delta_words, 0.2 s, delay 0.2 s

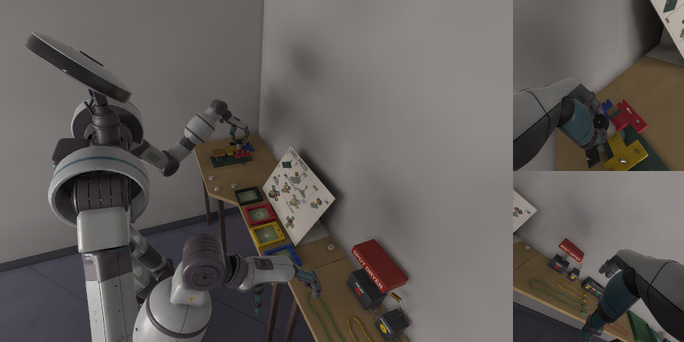R 90 633 308, 34 93 -15, 92 -30 24, 119, tips 21 -14 152, 30 130 154, 6 130 155. L -80 881 1427, -1 100 1, -98 -1 -21, 29, tips 21 -32 153, 33 -82 155, 9 -81 154. Base. Camera 1019, 2 62 78, 100 -3 0

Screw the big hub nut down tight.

R right 1 near 1t500500500i500500500m500500500 L right 1 down 2 near 1 cw 1 close 15t502471491i498516496m499513495 B500500500
